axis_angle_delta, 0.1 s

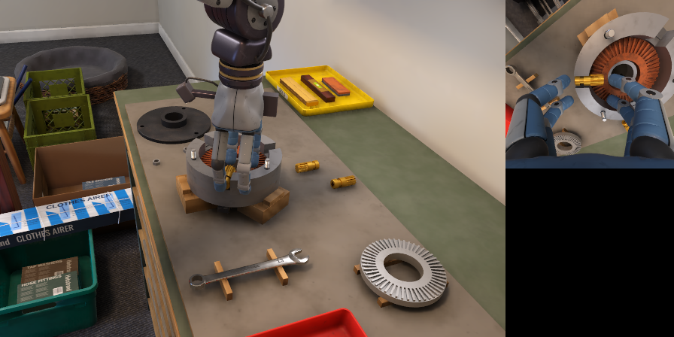R 808 152 97, 0 1 -100, 50 87 0, 56, tips 19 -36 147, 18 36 146, -18 35 146, -18 -35 146. Base. Camera 617 -377 483, 31 77 -56, 94 -35 4

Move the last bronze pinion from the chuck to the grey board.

position: 0.0 0.0 -0.8; rotation: 0.00 0.00 -1.00 0.5; gripper: 4.8; thumb: 0.0 0.5 0.0; index: 0.0 -0.5 0.0; middle: 0.0 -0.5 0.0; ring: 0.0 0.5 0.0
